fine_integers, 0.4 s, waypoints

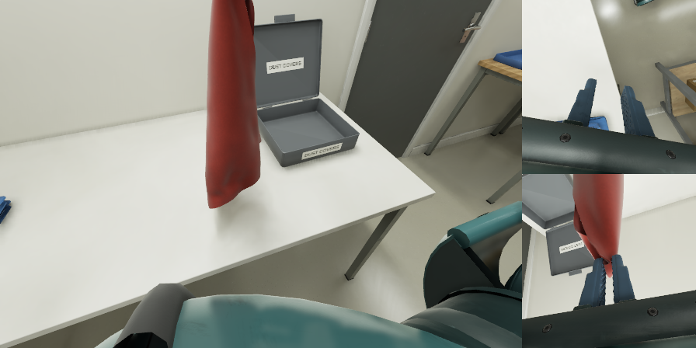R 524 -129 1366, 62 -8 -78, 12 99 -1, 10. L 343 273 1150, -1 0 -100, -87 50 1, 32. Base. Head -20 46. Camera 105 -28 1372, 65 -24 -72, -34 -94 0
52440,-12872,136617,1424,24579,-643,1002,34348,27274,114996,15665,-27147,-40,3173,0,0,0,-3519,7986

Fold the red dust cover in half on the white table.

52625,-12112,136960,1090,24508,-559,590,34354,27253,114951,15666,-27145,-37,3173,-1,-9,0,-3515,7986
